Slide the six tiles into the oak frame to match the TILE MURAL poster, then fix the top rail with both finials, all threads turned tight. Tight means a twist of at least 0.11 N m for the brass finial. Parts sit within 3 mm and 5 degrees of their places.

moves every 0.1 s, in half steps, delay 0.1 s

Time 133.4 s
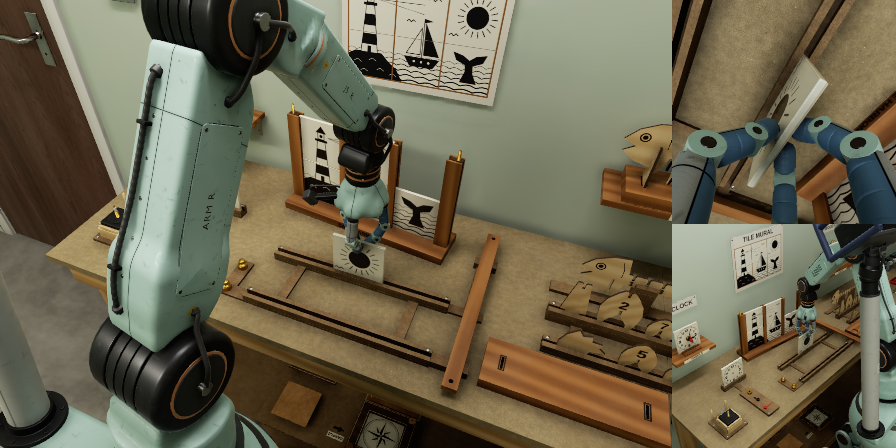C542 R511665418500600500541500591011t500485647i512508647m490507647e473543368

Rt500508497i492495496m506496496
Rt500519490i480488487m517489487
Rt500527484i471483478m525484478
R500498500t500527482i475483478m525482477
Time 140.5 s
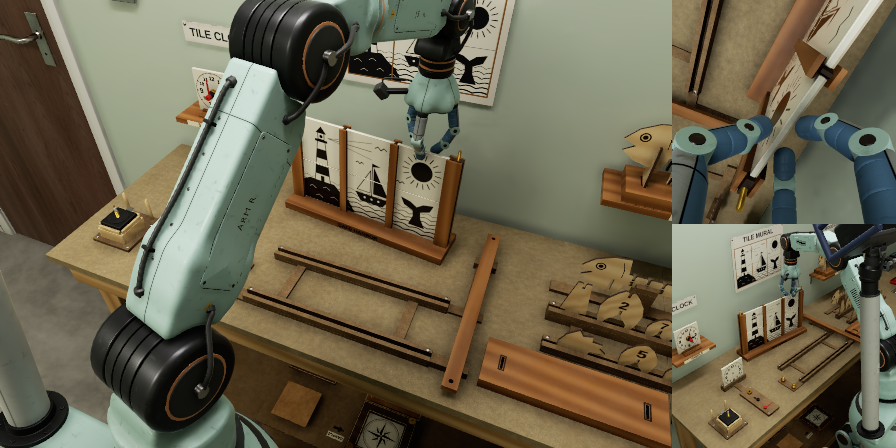C542 R542629447499600498548502588021t500481647i516510646m484510646e487557381

R502422493502474499500
R504428489500466500500t500498500i502501500m498501500
R508442484500464500500
R511454479500464500500t500498500i502501500m498501500
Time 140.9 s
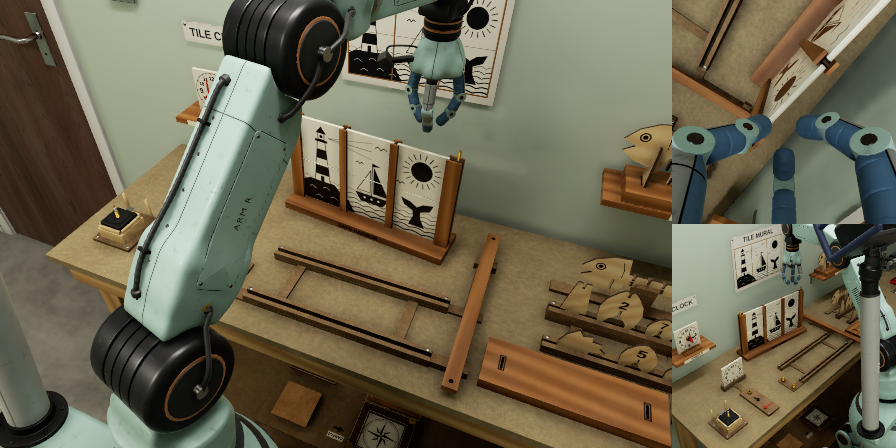C542 R543613445500600499527501596024t500480647i517510646m483510646e487554379

R512468473501462502500
R514484466501462502500t500497500i503502500m497502500
R518500458500464500500
R519512455500464500500t500495500i504502500m496502500
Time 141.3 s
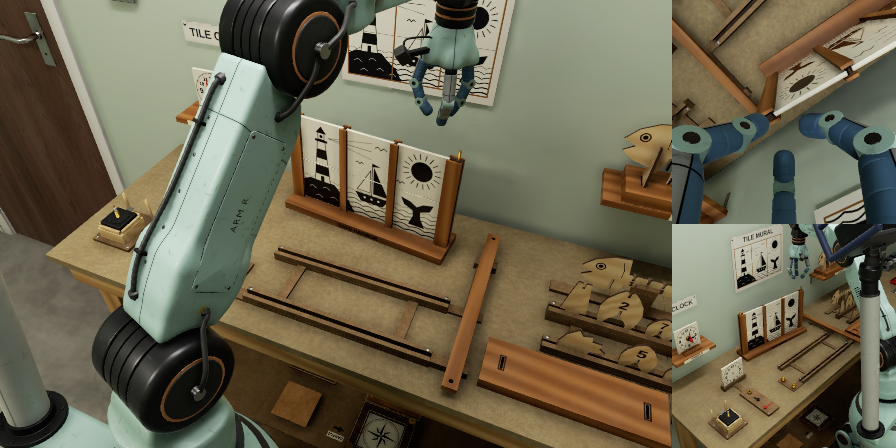C542 R546609437499600500499500600030t500477647i520512646m480512646e486552375

R521528449500464500500
R525540443500464500500t500495500i505503500m495503500
R528554438500464500500
R530564434499462498500t500495500i505503500m495503500
